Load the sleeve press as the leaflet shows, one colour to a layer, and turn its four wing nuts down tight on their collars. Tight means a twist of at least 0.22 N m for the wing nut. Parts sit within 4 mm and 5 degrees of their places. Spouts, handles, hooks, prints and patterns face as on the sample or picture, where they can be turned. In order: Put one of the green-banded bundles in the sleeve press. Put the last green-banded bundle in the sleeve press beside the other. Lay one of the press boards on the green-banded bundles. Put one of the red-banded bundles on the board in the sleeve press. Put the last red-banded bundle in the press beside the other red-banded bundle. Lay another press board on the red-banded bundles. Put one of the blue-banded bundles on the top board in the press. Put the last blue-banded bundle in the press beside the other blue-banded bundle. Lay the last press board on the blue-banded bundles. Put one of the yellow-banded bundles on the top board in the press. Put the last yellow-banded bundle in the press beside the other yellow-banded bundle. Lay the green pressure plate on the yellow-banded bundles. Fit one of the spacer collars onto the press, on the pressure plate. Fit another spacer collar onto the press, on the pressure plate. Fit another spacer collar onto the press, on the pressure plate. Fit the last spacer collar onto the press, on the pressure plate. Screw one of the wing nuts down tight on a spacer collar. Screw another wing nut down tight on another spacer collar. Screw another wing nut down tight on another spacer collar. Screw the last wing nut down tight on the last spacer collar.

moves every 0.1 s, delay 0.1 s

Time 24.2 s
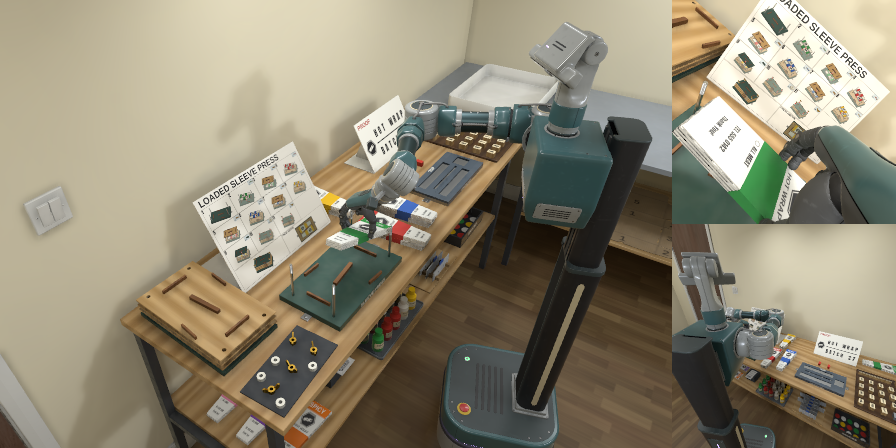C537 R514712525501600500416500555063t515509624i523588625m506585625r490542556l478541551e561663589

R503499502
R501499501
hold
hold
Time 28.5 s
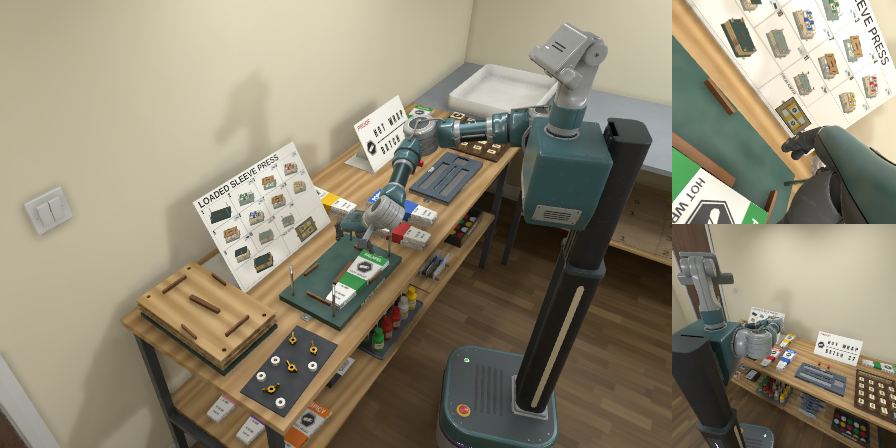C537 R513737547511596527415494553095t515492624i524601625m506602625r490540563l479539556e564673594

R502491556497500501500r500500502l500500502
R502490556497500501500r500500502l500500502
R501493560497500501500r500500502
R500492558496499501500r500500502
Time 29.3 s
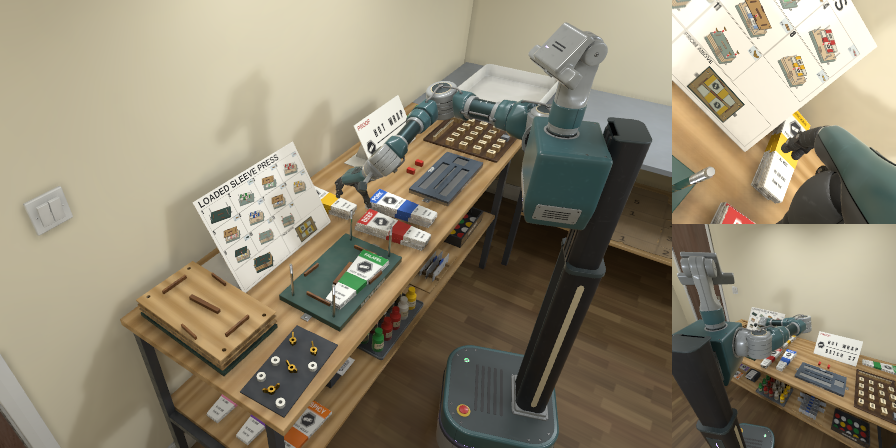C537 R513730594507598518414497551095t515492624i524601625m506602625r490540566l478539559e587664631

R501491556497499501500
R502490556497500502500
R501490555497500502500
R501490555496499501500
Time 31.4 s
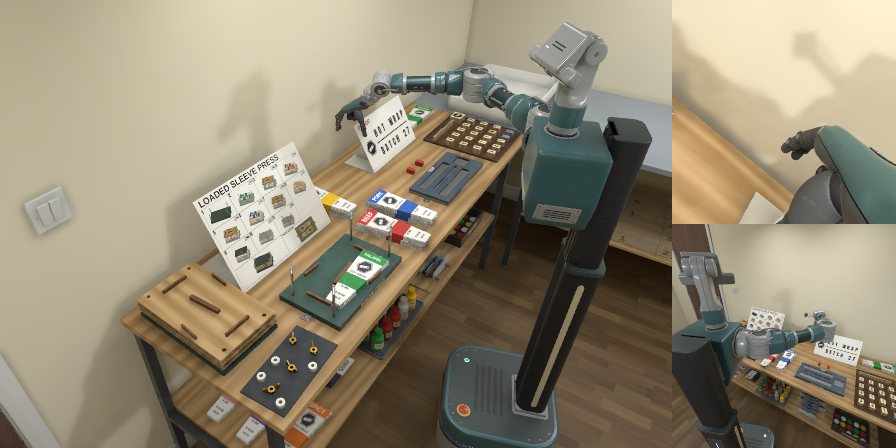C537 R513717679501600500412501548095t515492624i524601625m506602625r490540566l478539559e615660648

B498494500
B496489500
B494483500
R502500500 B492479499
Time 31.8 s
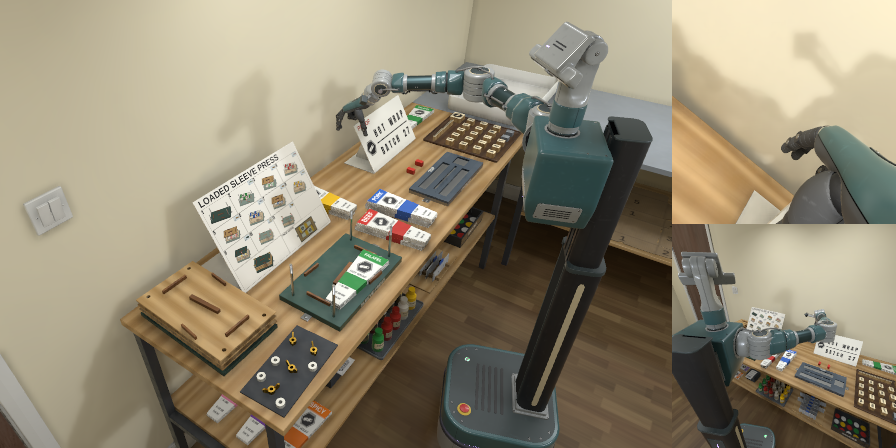C537 R515717681501600500412501548095t515492624i524601625m506602625r490540566l478539559e617660651

B491475499
B490471499
B488467500
B487463500
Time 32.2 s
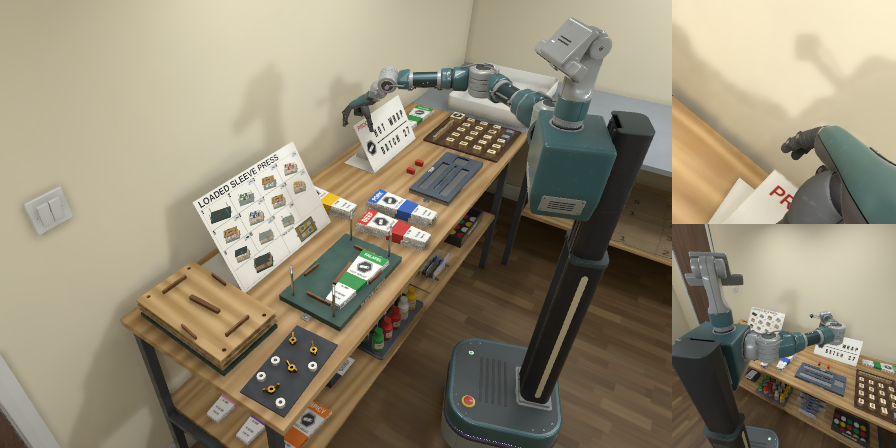C537 R522717691501600500412501548095t515492624i524601625m506602625r490540566l478539559e624660661

B485460500
B484457499
B483455499
B483453499
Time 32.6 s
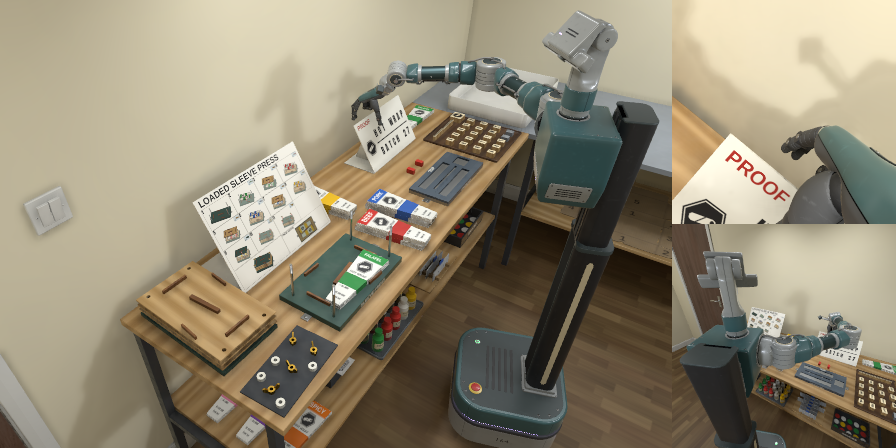C537 R532717706501600500412501548095t515492624i524601625m506602625r490540566l478539559e635660677

B482451499
B482449499
B481447499
B481446500
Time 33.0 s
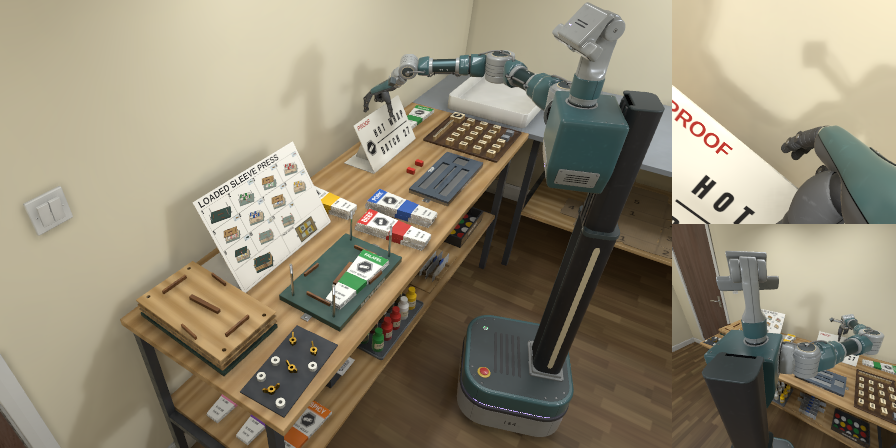C537 R544717724501600500413501549095t515492624i524601625m506602625r490540566l478539559e647660695

B480446500
B481447499
B481448499
B481449499
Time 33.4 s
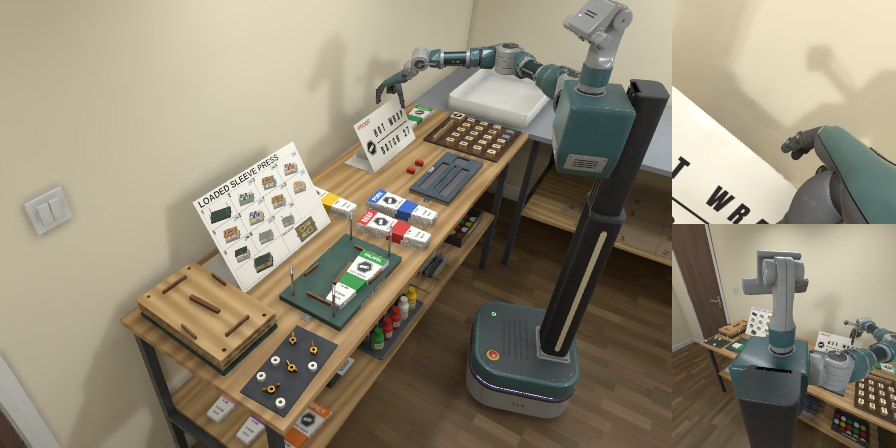C537 R558717744501600500413501549095t515492624i524601625m506602625r490540566l478539559e660660714

B481450500
B482451499
B484453499
B485456499
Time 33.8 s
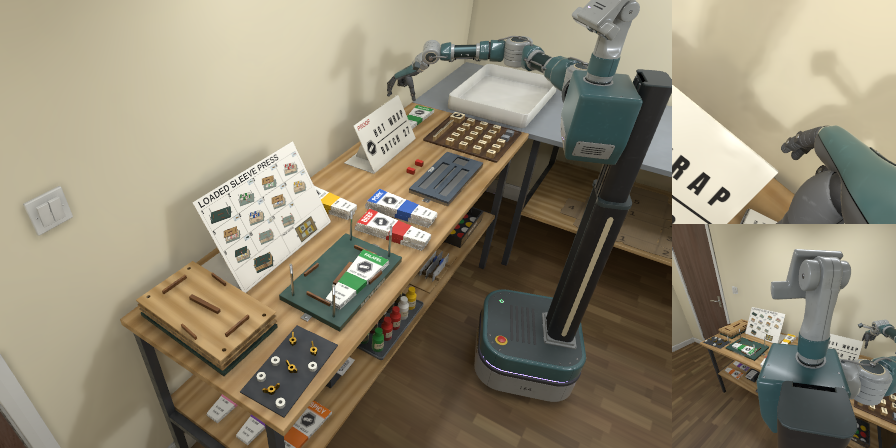C537 R570717762501600500413501549095t515492624i524601625m506602625r490540566l478539559e673660732

B485460500
B486463500
B488466500
B489470499
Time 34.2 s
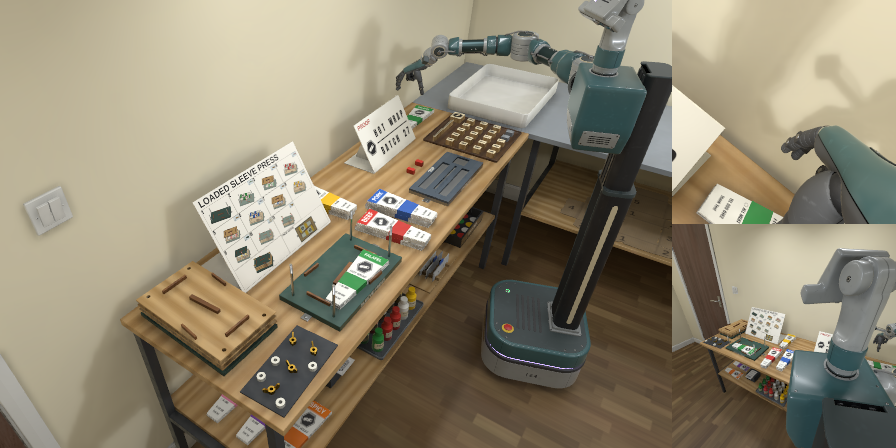C537 R580717777501600500413501549095t515492624i524601625m506602625r490540566l478539559e682660746

B490474499
B492478499
B494483500
B496488500
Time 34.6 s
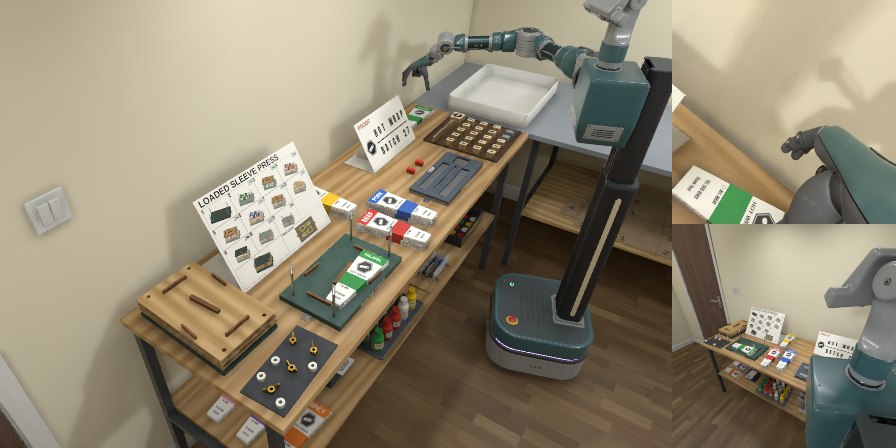C537 R587717786501600500413501549095t515492624i524601625m506602625r490540566l478539559e688660754

B497492500
hold
hold
hold
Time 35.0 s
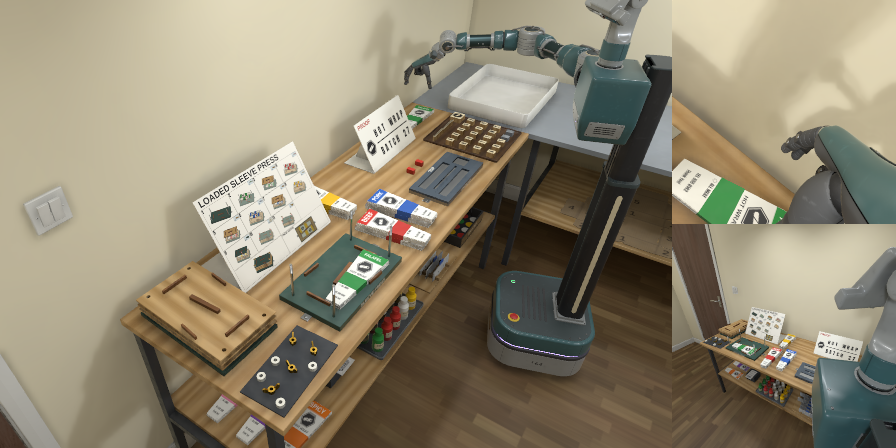C537 R588717789501600500413501549095t515492624i524601625m506602625r490540566l478539559e689660756

hold
hold
hold
R501506499
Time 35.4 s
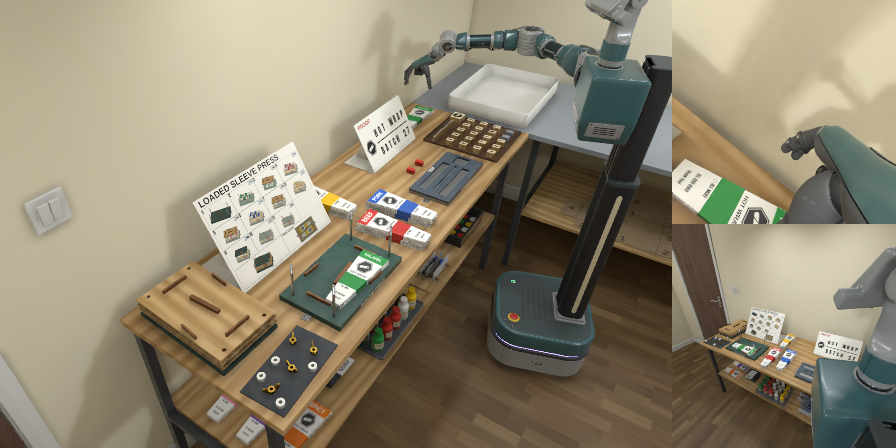C537 R588717788501600500413501549095t515492624i524601625m506602625r490540566l478539559e689660756

R501515499
R502527500
R502535501500501500500
R503543500
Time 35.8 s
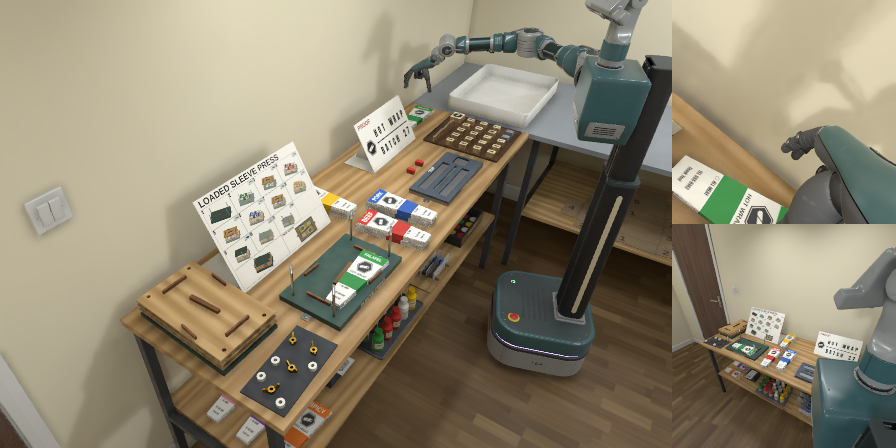C537 R589725789501600500413501549095t515492624i524601625m506602625r490540566l478539559e688664755

R503545500
R503542501501501500500
R502535501
R502525500
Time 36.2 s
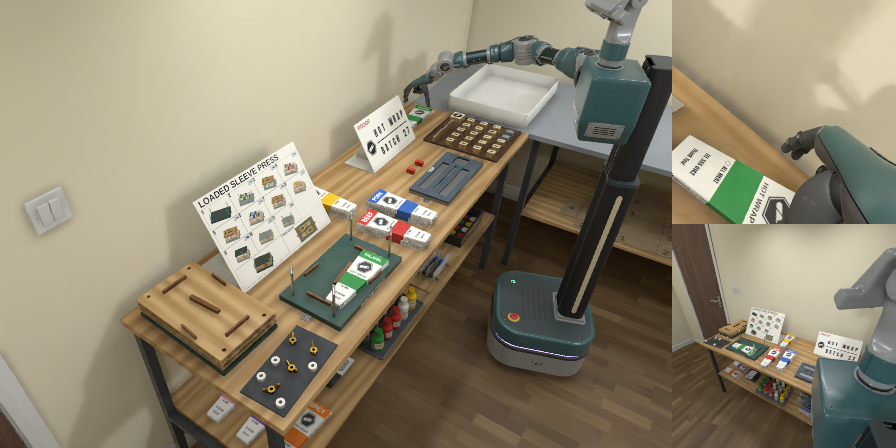C537 R589743790501600501414501550095t515492624i524601625m506602625r490540566l478539559e685671753

R502515499
R502506498
hold
hold
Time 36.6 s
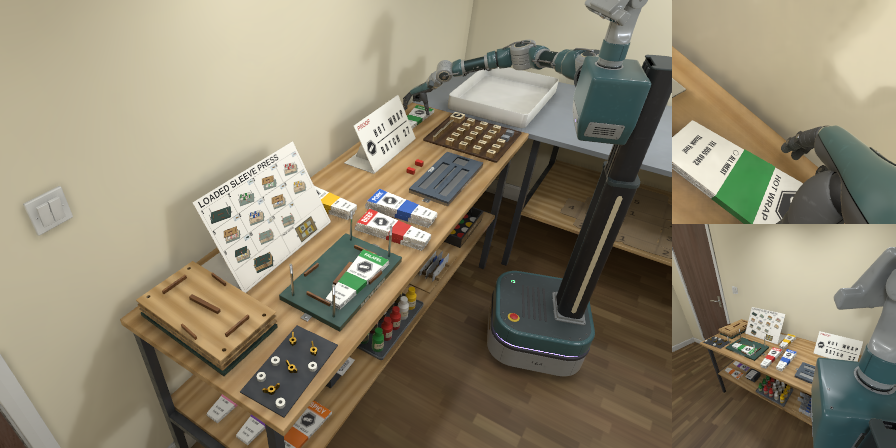C537 R590749790501600501414501550095t515492624i524601625m506602625r490540566l478539559e684673753

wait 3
R500498497
hold
hold
R501498498
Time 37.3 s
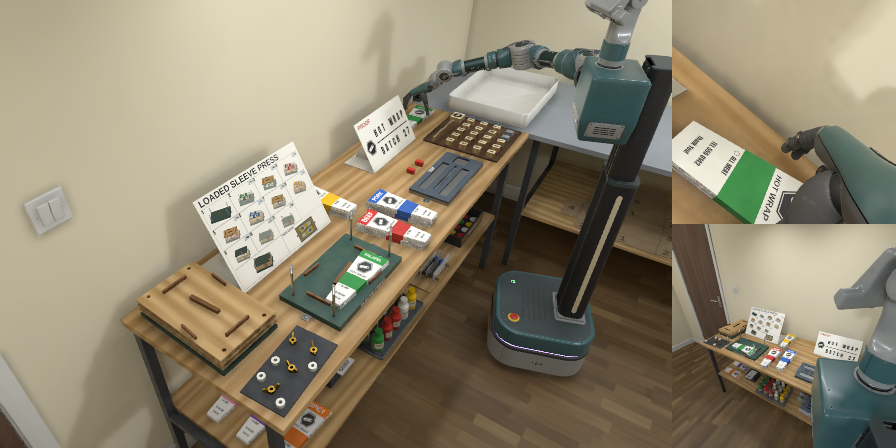C537 R590749790501600501414501550095t515492624i524601625m506602625r490540566l478539559e684673753

hold
R501499498t500503500i500497500m500497500
R501506498t500505500i500494500m500494500
R501513498t499505500
R501515498t499502500i500499500m500499500
R501513498t500509501i499496500m500495500r500500498l501500499
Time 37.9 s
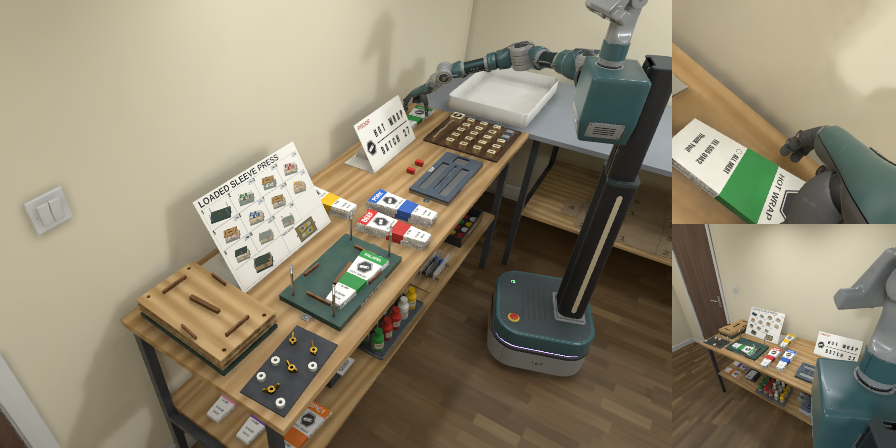C537 R590752790501600501414501551084t515497624i524595625m506596625r490540566l478539559e683675752

R501507498t500502500i500499500m500499500r499500500l501500500
Rt500507500i500496500m500496500r500500499l500500499
R501499498t500497499i500501500m500501500r500500501l500500501
hold
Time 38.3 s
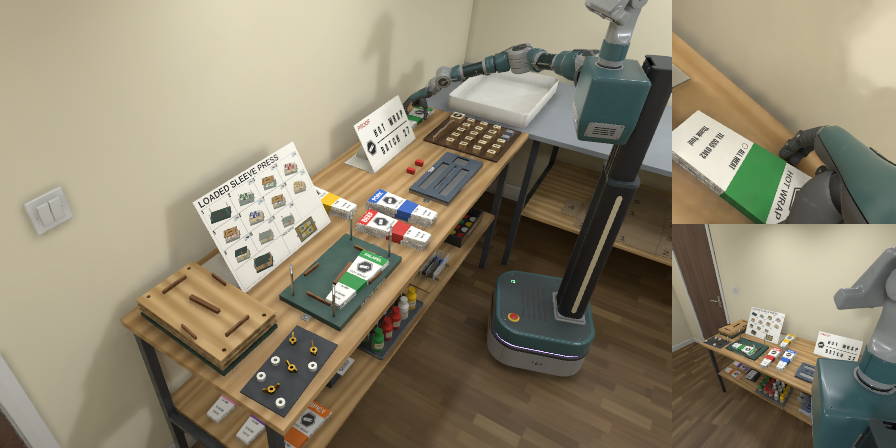C537 R590755790501600501414501550075t515503625i524593625m506593625r490540565l479539559e682676751

Rt500501500i500498500m500497500
R501500498t500509500i500491500m500491500
Rt500513500i500488500m500488500
R501500498t500507500i500488500m500488500
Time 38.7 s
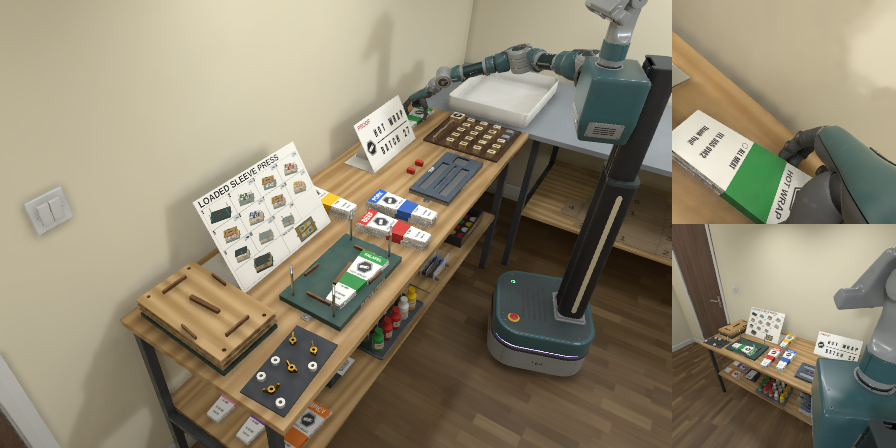C537 R589756790501600501414501550068t515505624i524587625m506588625r490540566l479539560e682676751

Rt500504500i500499500m500498500
Rt501515500i499497500m500496499r500500498l500500498
Rt501526499i499494500m500493499r500500497l501500497
Rt501527498i499491500m500490499r500500497
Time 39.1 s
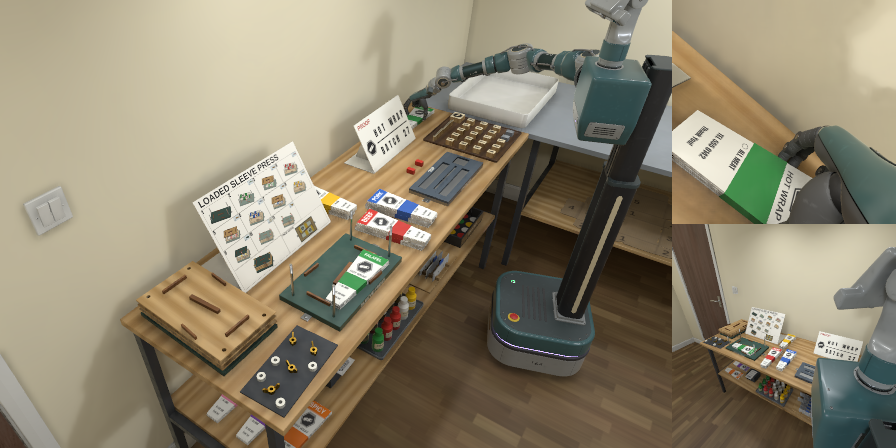C537 R590756790501600501414501550067t515506624i523587625m506588625r490540565l479539558e682676751

R501499499500501500500i499488499m500487498r500500497l501501497
R501493499500503501500r500500497
R501484498500506501500r500500497l500500498
R501469498500511500500r500500497l500500498
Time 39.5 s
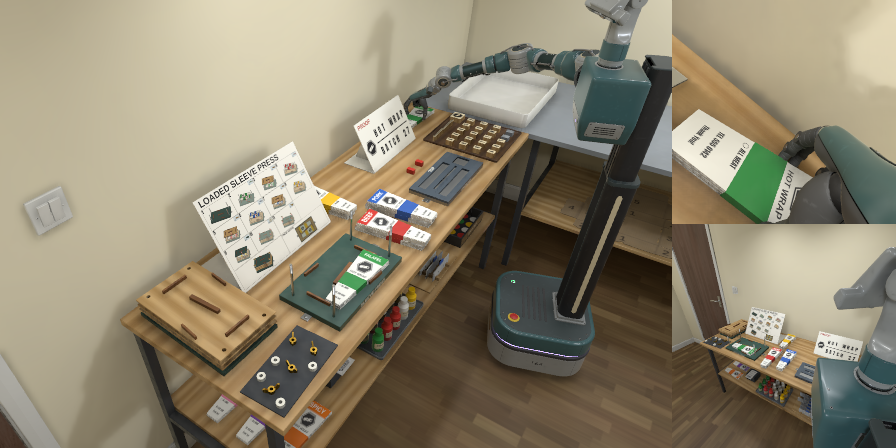C537 R589753790501600500416500554066t515506625i523586625m506588625r490540561l479540555e683675752

R502458498500515500500
R502452497500517500500r500501497l500501498
R503452497500519500500
R505455495500520500500
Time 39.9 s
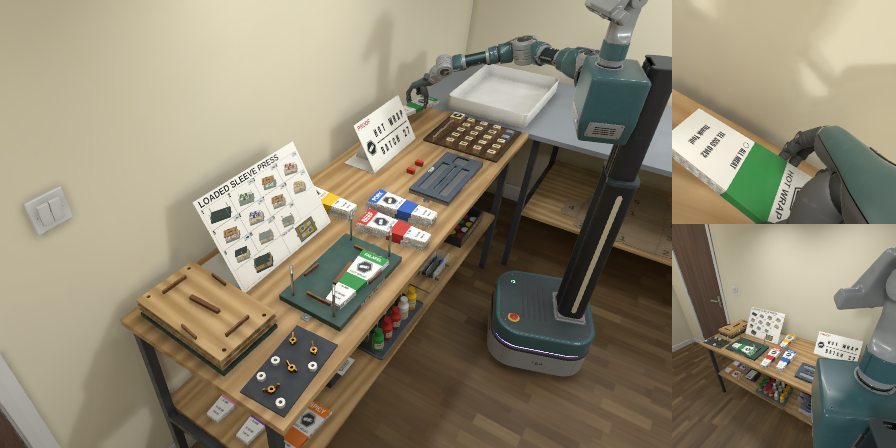C537 R590736790501600500431500572066t515506625i523586625m506588625r490541558l479541553e686667754

R508459493500520499500r499501499l500501498
R512465490500519499500
R514470488500519500500e503486502
R518476486500520500500r500501499
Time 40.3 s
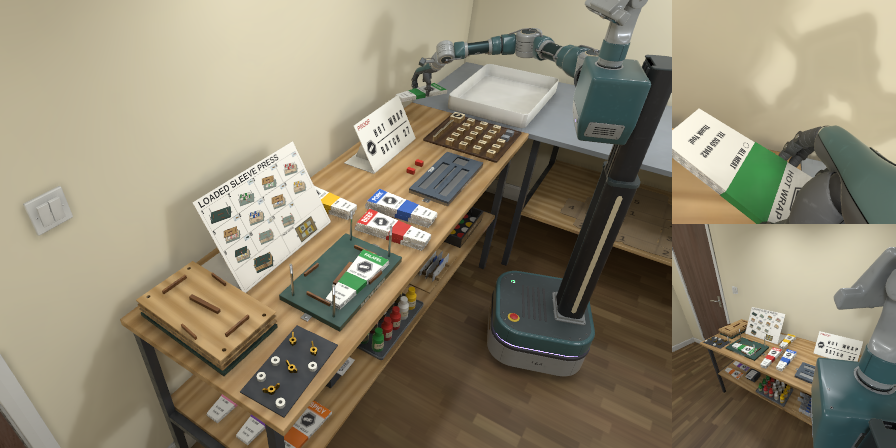C537 R594722787501600500453500588066t515506625i523586625m506588625r490542557l478541551e688661756

R521480484500520500500
R523485482500519499500
R524489481500519499500
R522492481500520499500
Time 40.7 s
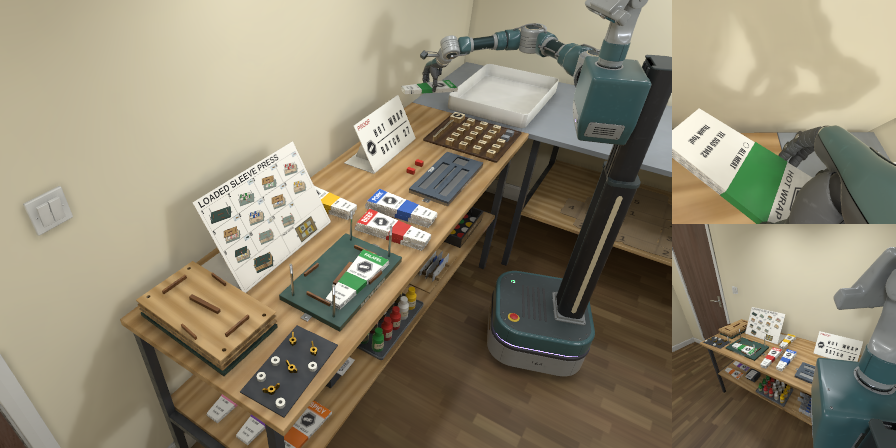C537 R603715780501600500480500598066t515506625i523586625m506588625r490542556l478542551e691658757

R520494480500520499500
R518495480500519499500
R516496480499519499500
R514497481499519500500
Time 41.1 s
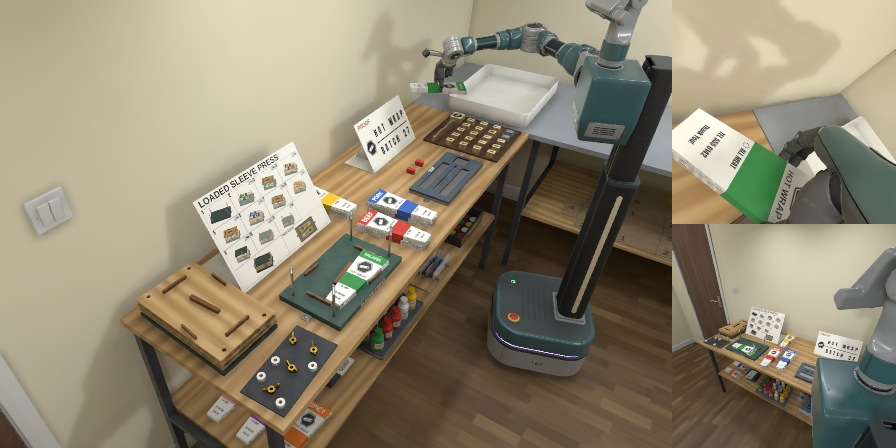C537 R611713773501600500508499600066t515506625i523586625m506588625r490542556l478542551e691657756

R513498481499520500500
R512498482500520499500
R511498482500519499500
R510499482500519499500
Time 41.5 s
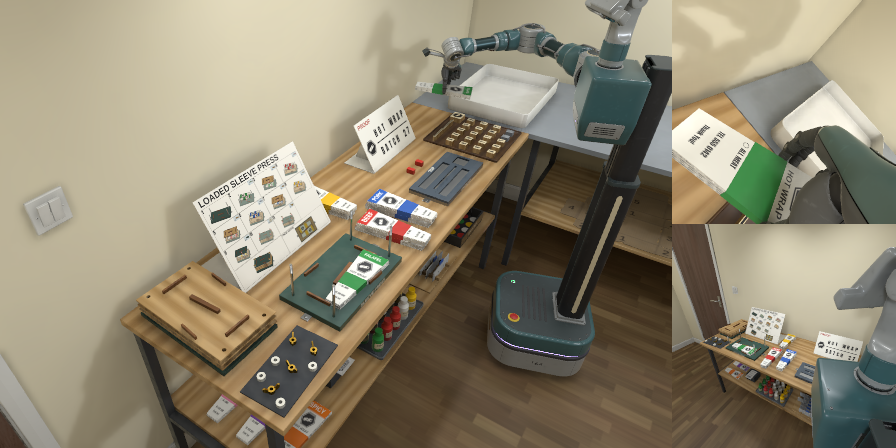C537 R615712766501600500535499594066t515506625i523586625m506588625r490542556l478542551e687658755

R510499482500520500500e489497497
R509499483500520500500
R508499483500519500500
R509500483499519500500
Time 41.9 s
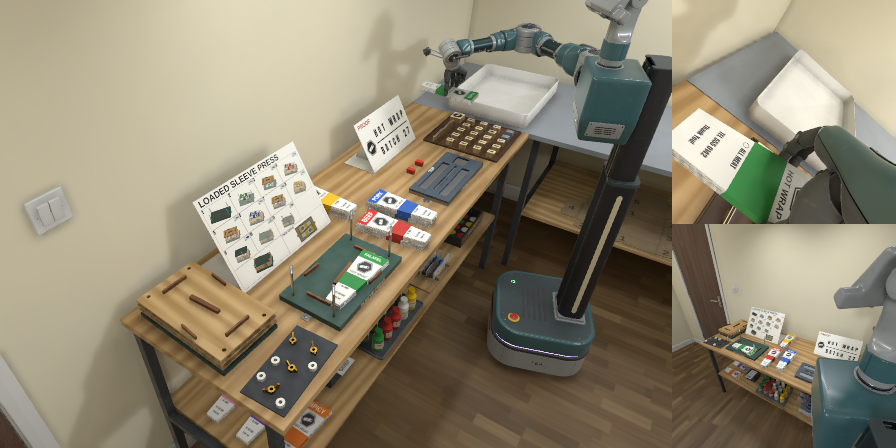C537 R619712760501600500559499581066t515506625i523586625m506588625r490542556l478542551e683657754

R509500484499520500500
R510498485500520500500e491476495
R511498486500520499500e494480496
R512498486500519500500e496485497
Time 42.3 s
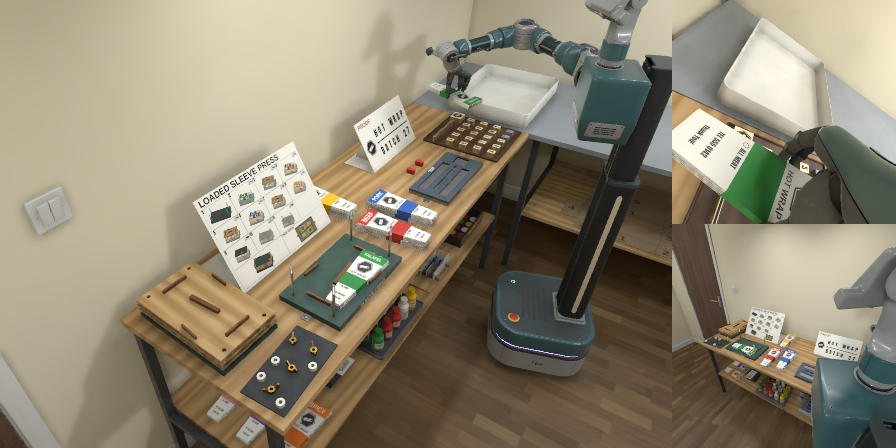C537 R622713754501600499579500561066t515506625i523586625m506588625r490542556l478542551e680650752

R514499487500519500500e499492499
R514499487500520500500e501496500
R515499487499520500500e503497501
R515499488499520500500e505498502
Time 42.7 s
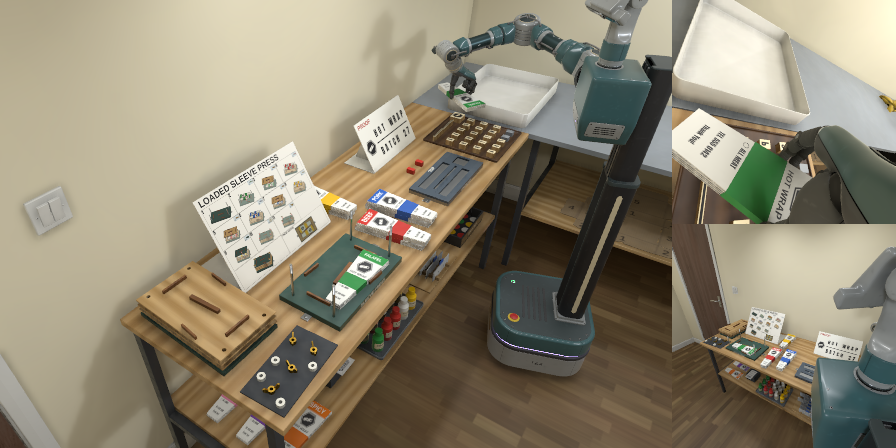C537 R628713749501600499593500537066t515506625i523586625m506588625r490542556l478542551e681648752

R516498489500519500500e508497503
R517498490500519499500e507493502
R518499490500519500500e510492503
R518498490500520500500e513493504
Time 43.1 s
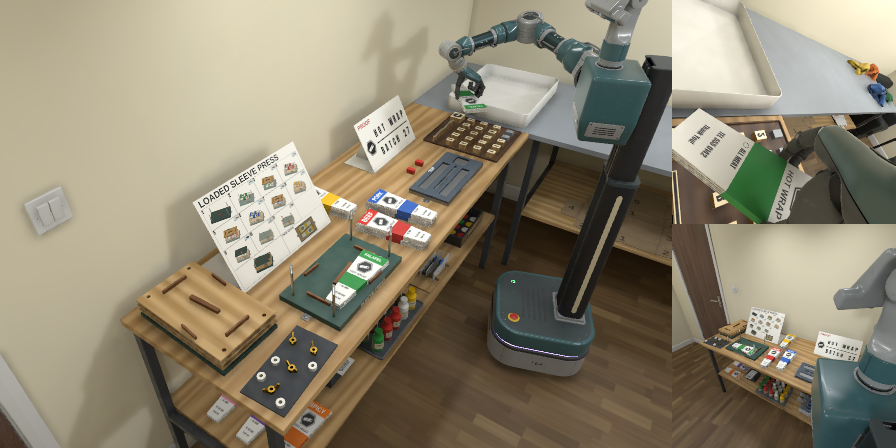C537 R634713745501600499600499510066t515506625i523586625m506588625r490542556l478542551e685645753

R519498490500520500500e515496505
R519499491499520500500e518500506
R520499491499519500500e521503507
R520498492500519500500e522505507
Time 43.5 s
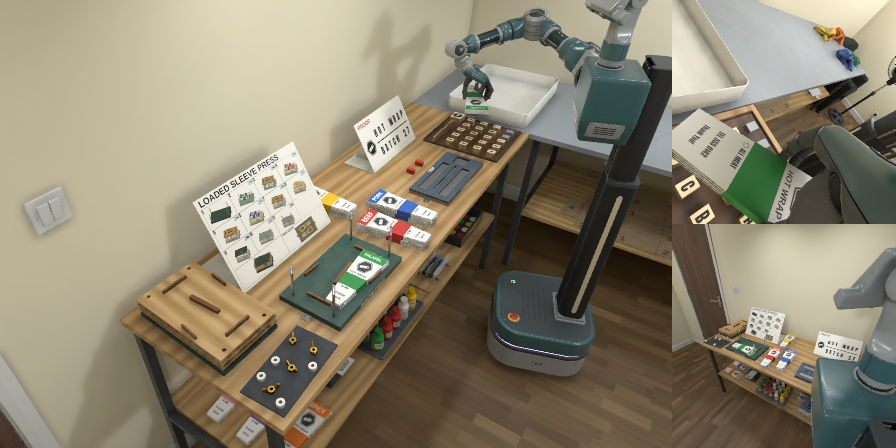C537 R642712742500600498598499482066t515506625i523586625m506588625r490542556l478542551e692645756

R521498492500519500500e525505507
R521498492500519500500e524505506
R521499492500519500500
R518499494500516500500
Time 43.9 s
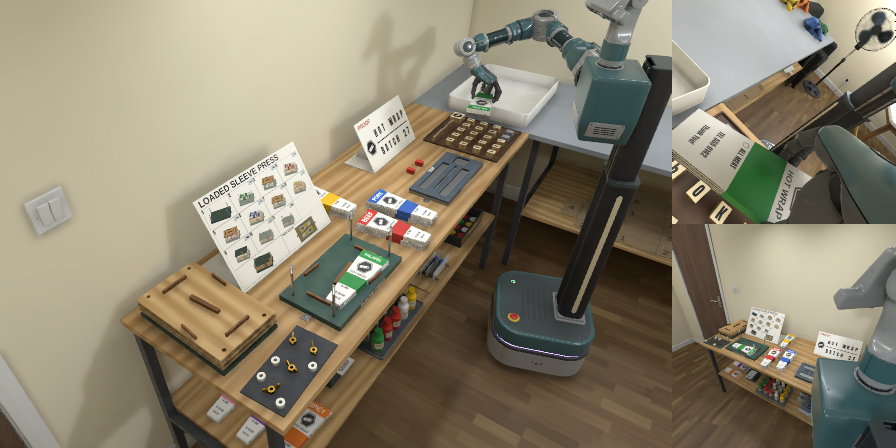C537 R650712739500600499590499456066t515506625i523586625m506588625r490542556l478542551e702646759

R514499495499513500500
R509498496499508500500
R505499497500505500500
R503499498
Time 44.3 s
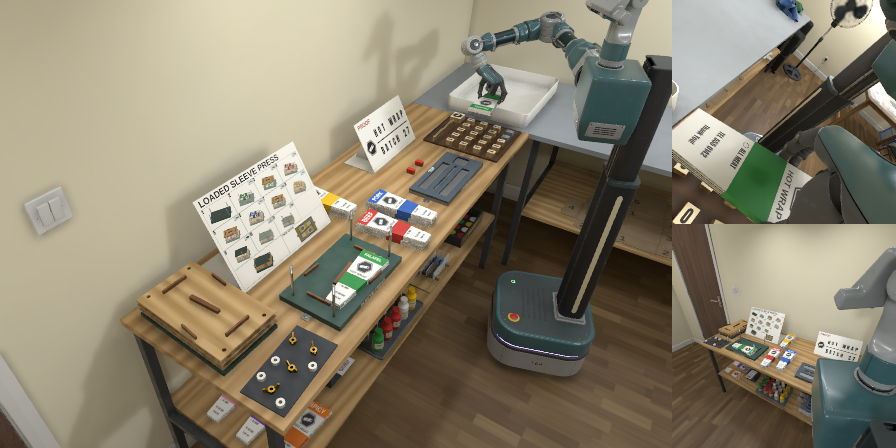C537 R654712738500600498583499444066t515506625i523586625m506588625r490542556l478542551e708648760

hold
hold
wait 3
R500500499
hold
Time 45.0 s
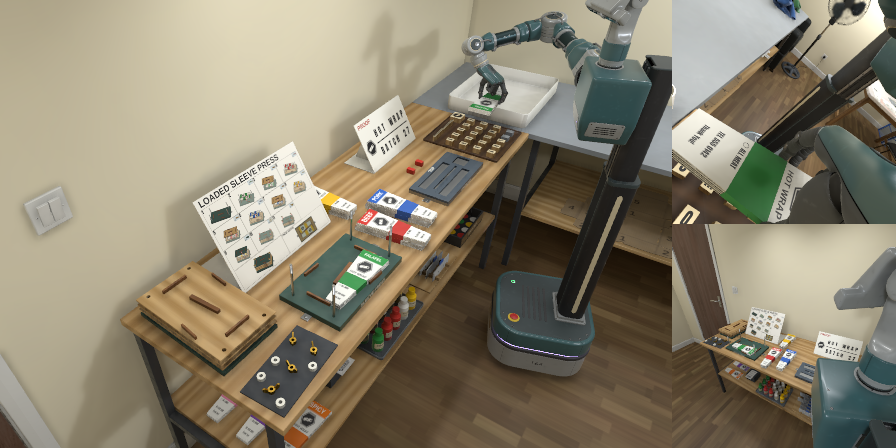C537 R654712738500600498583499444066t515506625i523586625m506588625r490542556l478542551e709648760

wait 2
B500501500
B501504500
B503508500
Ri500489500m499487498r500501500 B505513500
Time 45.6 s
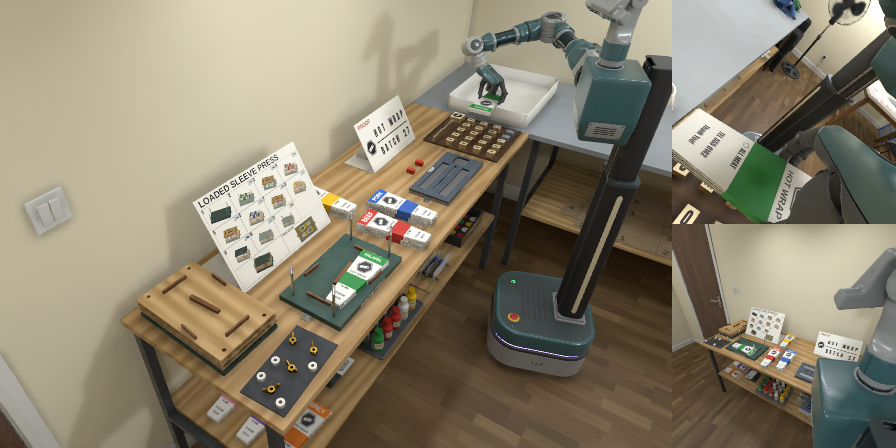C537 R654712737500600498583499444066t515506625i523586625m506588625r490542556l478542551e708648758

B507518500
B508523500
B510527501
B511531501
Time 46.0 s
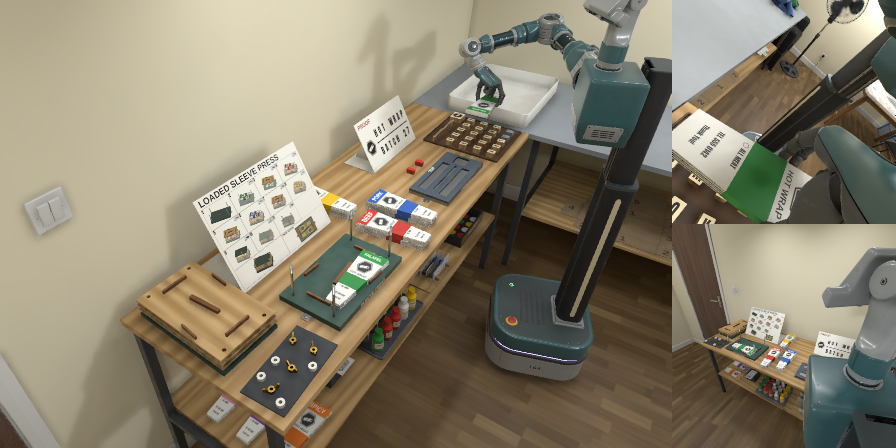C537 R649712730500600498583499444066t515506625i524586625m506588625r490543556l478542551e702648751

B513535501
B514539500
B516543500
B517547500
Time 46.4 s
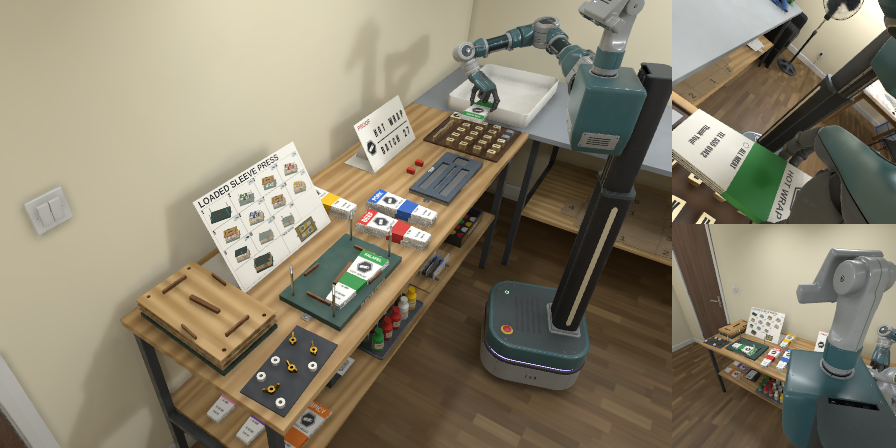C537 R640712717500600498583499444066t515506625i524586625m506588625r490543556l478542551e693648737

B518551500
B519554501
B520558501
B522560501
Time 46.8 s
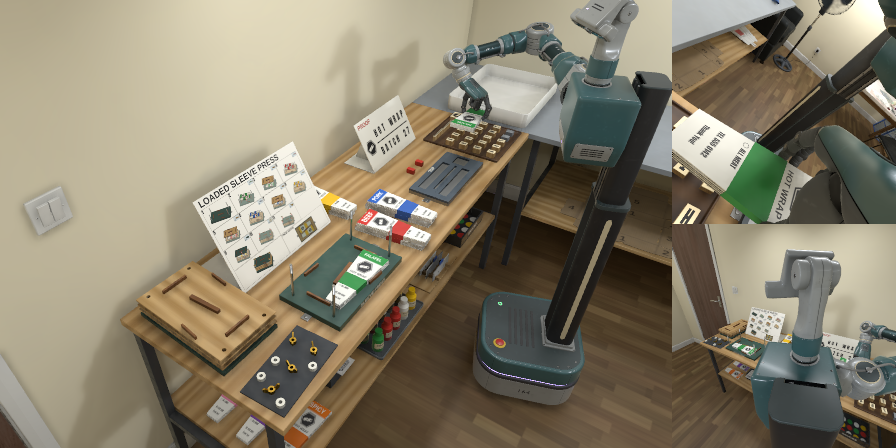C537 R627712699500600498583499444066t515506625i524586625m506588625r490543556l478542551e679648718

B523563500
B524565500
B524568500
B525570501
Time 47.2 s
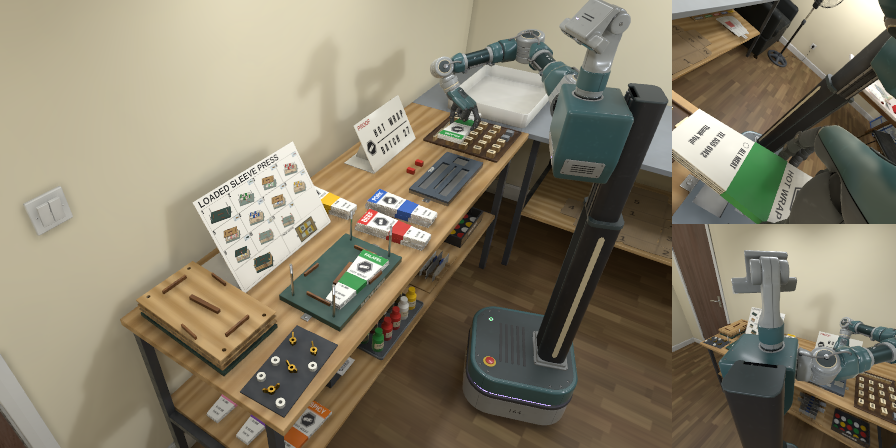C537 R612712676500600498583499444066t515506625i524586625m506588625r490543556l478542551e664648695

B525571501
B526573501
B527574501
B527575501
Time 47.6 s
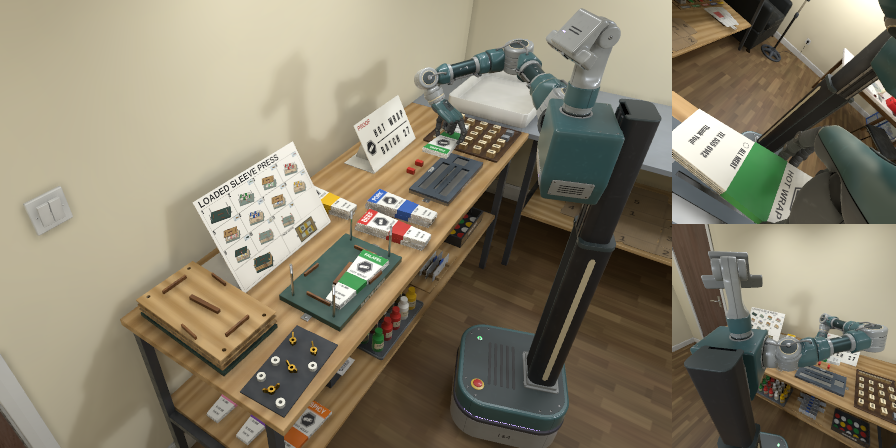C537 R594712650500600498583499444066t515506625i524586625m506588625r490543556l478542551e646648668

B527575501
B527575500
B527575500
B527575500
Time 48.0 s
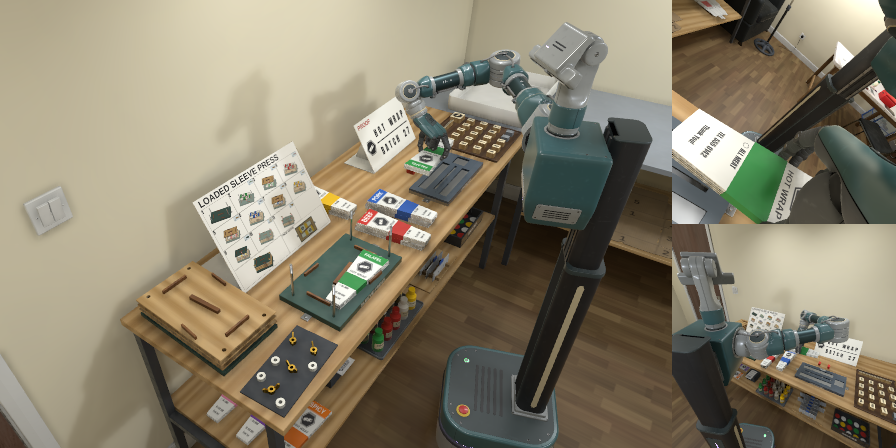C537 R576712622500600498583499445066t515506625i524586625m506588625r490543556l478542551e627648641

B526574501
B526573501
B526572501
B526571500
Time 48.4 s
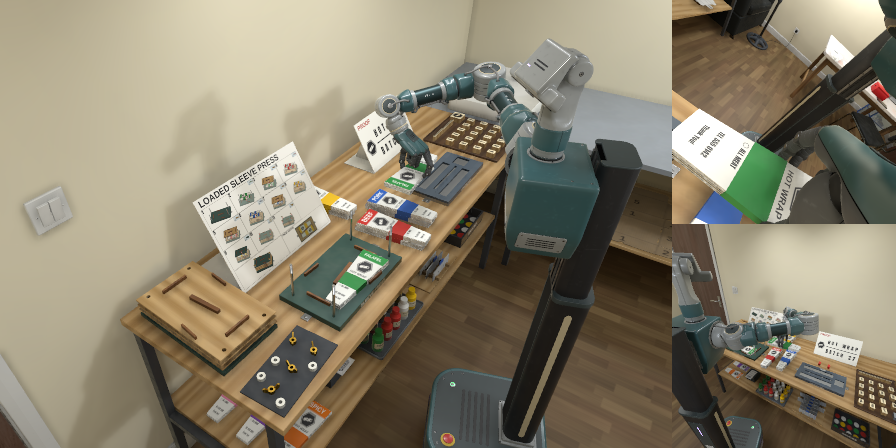C537 R557712595500600498583499445066t515506625i524586625m506588625r490543556l478542551e609648615

B525569500
B524566501
B523564501
B522562501
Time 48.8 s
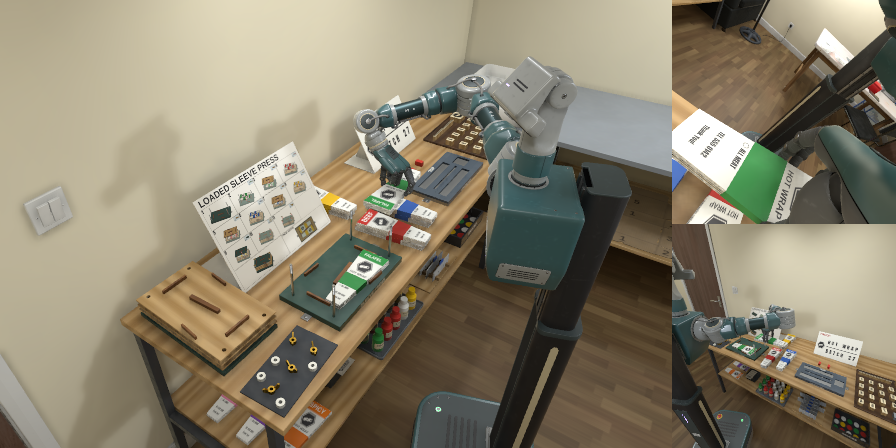C537 R541712571500600499583499445066t515506625i524586625m506588625r490543556l478542551e593648590

B521559500
B520556501
B519552501
B518549501
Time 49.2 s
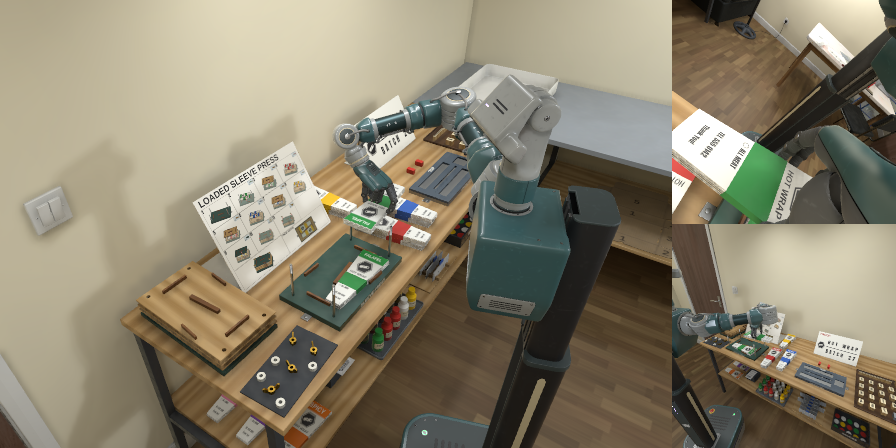C537 R526712549500600498584499445066t515506625i524586625m506588625r490543556l478542551e579648570

B516545500
B515542500
B513537500
B512533500
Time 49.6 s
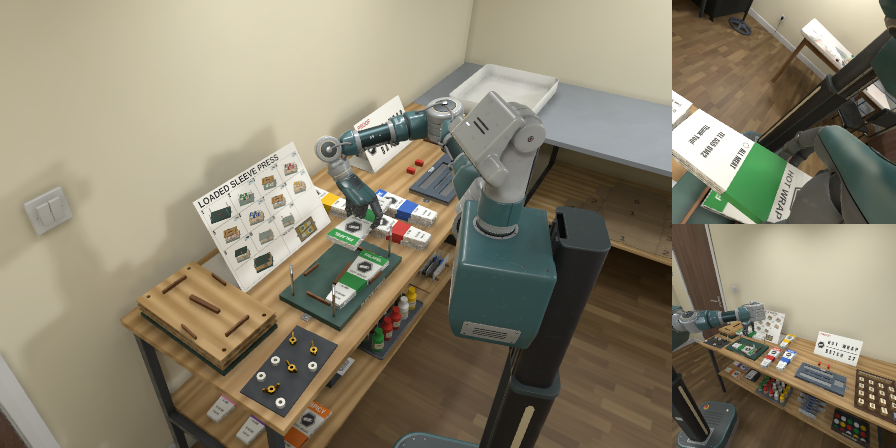C537 R516712533500600498584499445066t515506625i524586625m506588625r490543556l478542551e568648554

B510529500
B509525500
B507520500
B506515500
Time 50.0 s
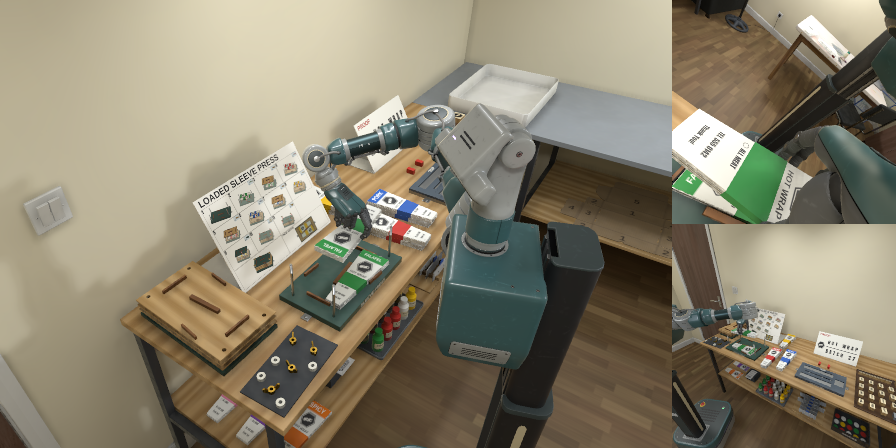C537 R509712523500600498584499445066t515506625i524586625m506588625r490543556l478542551e562648545

B504510500
B502506500
hold
hold
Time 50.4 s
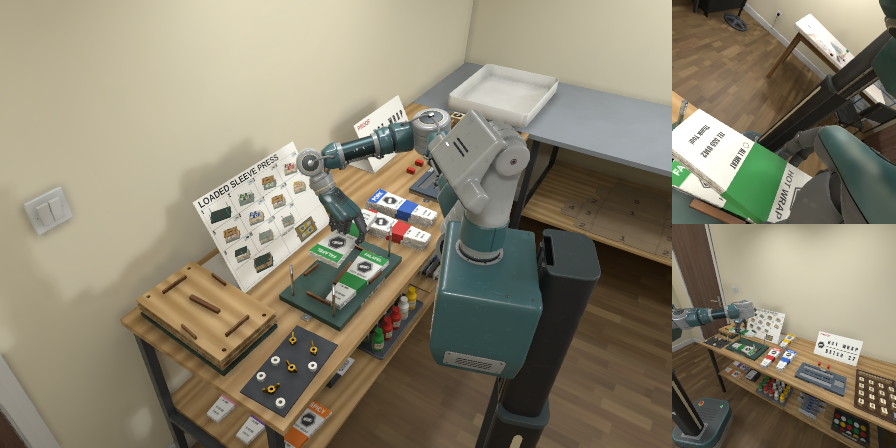C537 R506712520500600498584499445066t515506625i524586625m506588625r490543556l478542551e560648542

hold
hold
hold
R498506501
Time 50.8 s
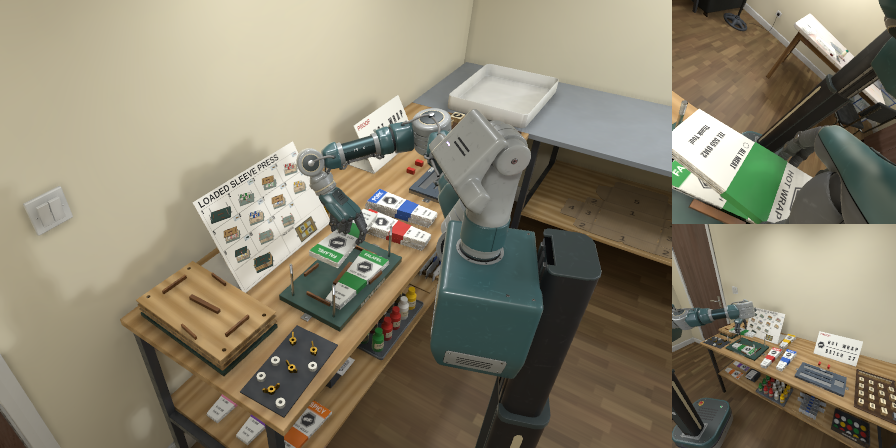C537 R507712520500600498584499445066t515506625i524586625m506588625r490543556l478542551e560648542

R495515504
R490527508
R487535510
R484542512
